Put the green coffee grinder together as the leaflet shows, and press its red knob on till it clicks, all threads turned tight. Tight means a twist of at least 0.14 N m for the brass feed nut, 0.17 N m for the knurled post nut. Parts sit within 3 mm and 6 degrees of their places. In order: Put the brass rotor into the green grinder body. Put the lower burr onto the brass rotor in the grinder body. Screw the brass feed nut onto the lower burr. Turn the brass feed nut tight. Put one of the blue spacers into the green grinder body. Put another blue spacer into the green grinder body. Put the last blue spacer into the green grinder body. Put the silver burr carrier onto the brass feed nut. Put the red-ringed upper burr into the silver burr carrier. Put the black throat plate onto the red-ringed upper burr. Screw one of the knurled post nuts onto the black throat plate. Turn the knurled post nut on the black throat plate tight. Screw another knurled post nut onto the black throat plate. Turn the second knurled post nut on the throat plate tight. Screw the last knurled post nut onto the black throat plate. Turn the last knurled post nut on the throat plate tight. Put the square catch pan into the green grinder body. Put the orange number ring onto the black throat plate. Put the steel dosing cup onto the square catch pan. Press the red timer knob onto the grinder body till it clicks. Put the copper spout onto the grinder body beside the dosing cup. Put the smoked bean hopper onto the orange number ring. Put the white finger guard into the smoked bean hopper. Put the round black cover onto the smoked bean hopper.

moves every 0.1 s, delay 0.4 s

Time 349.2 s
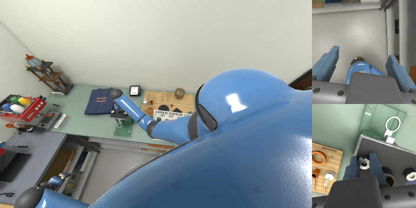C555 R439683356500600500408500461022e500642307 L370680243468594512537501593094e458654208 E462555

R501500500500541500500
R500500500500549500500
R500500500500551500500
R500500500500551500500
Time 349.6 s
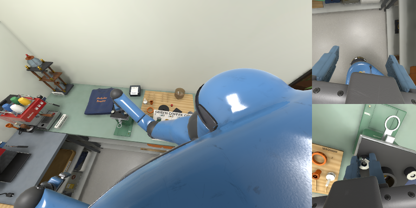C555 R440683356500600500403500475021e500642307 L371680243468594512537501593094e459654208 E462555

R501500500500551500500
R501500500500551500500
R501500500500551500500
R501500500500551500500
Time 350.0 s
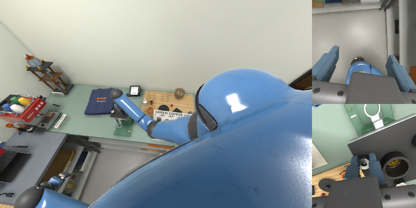C555 R439683356500600500413500549021e500642307 L370680243468594512537501593094e458654208 E462555

R500500500500551500500
R500500500500551500500
R501500500500551501500
R501500500500551501500
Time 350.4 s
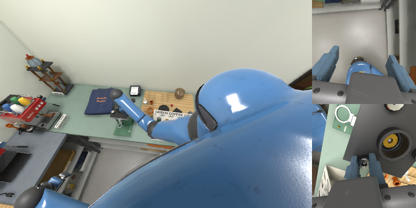C555 R440683356500600500473500596021e500642306 L371680243468594512537501593094e459654208 E462555

R501500500500551500500
R501500500500551500500
R501500500500551500500
R501500500500551500500
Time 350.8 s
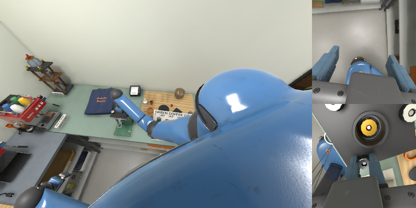C555 R440683356500600500549500587021e500642306 L371680243468594512537501593094e459654207 E462555

R501500500500551500500
R501500500500551500500
R501500500500551500500
R501500500500551501500
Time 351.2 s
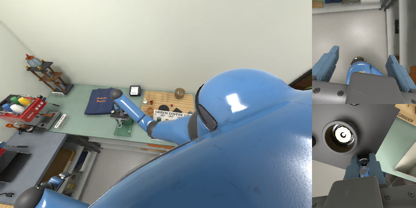C555 R439683356500600500596500527021e500642306 L371680243468594512537501593094e459654208 E462555

R501500500500551501500
R501500500500551500500
R501500500500551500500
R501500500500551501500
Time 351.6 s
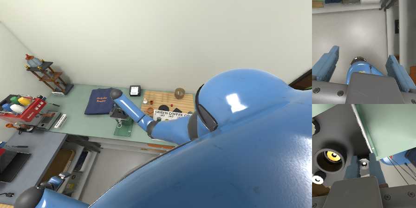C555 R440683356500600500587500451021e500642306 L371680243468594512537501593094e459654208 E462555

R501500500500551501500
R501500500500551500500
R501500500500548500500
R501500500500529500500
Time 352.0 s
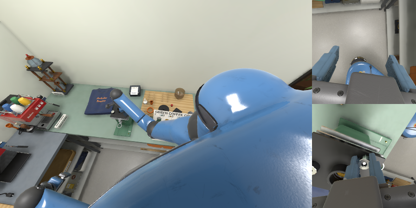C555 R440683356500600500527500404021e500642307 L371680243468594512537501593094e459654208 E462555

R501500500500510500500
hold
hold
R501500500500500500510
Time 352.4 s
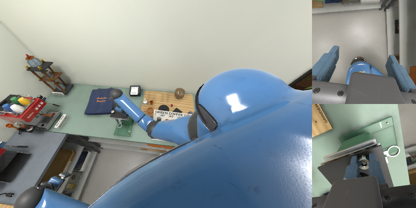C555 R440683356500600500464500407021e500642307 L371680243468594512537501593094e459654208 E462555

hold
hold
R501500500500499500500
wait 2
R499500499500496500500
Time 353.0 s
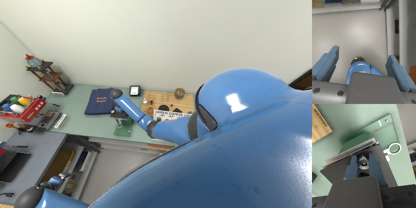C555 R440683356500600500462500407027e500642307 L371680243468594512537501593094e459654208 E462555

R499500499500478500500
R500499500500459500500
R500499500500451500500
R500500500500449500500
